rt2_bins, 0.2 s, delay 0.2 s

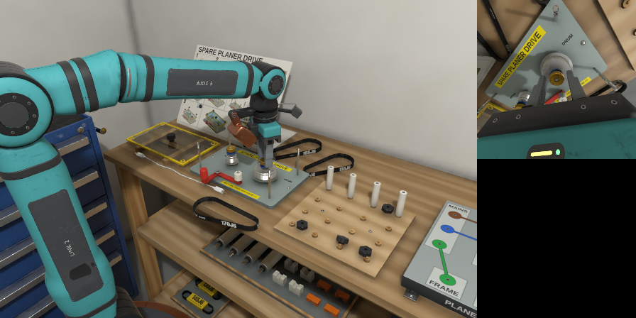R 516 -219 77, 0 0 -100, -69 -72 0, 39. Camera -297 -589 612, 75 42 -51, 46 -89 -5

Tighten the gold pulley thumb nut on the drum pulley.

0 128 128 128 128 128 51 255
